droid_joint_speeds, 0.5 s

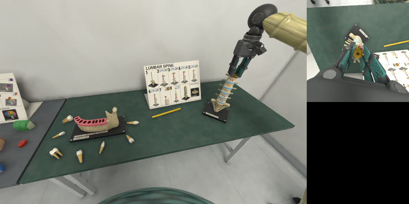R joints 129 69 72 100 -73 -107 -136, 655 -494 310, -1 0 -100, 23 97 0, 25. Torso joints 503. Base. Head -6 40. Camera 135 -10 581, 76 -8 -65, -10 -99 0

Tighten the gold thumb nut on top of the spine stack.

[0.09, -0.01, -0.12, 0.01, 0.01, 0.03, 1.95, 1.00, 0.000, 0.000, 0.000, 0.000, 0.00, 0.00]
